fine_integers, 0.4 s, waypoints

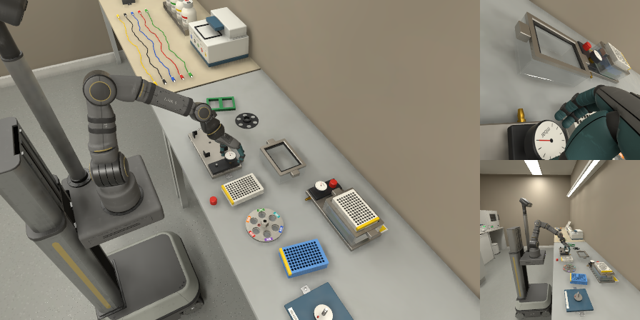R 469 -49 911, -1 0 -100, 69 -73 0, 53, tips 13 6 105, 18 72 105, 3 72 105. Base. Camera 117 -798 1820, 30 59 -75, 89 -45 1
46858,-4935,91124,-29194,-11572,122,5339,1272,591,10461,1755,7175,10505,319,7206,10535,0,0,0

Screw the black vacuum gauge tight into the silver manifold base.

46827,-4745,91002,-24264,-19925,-8,5330,1294,626,10461,1760,7195,10506,321,7226,10537,-3,-1,0
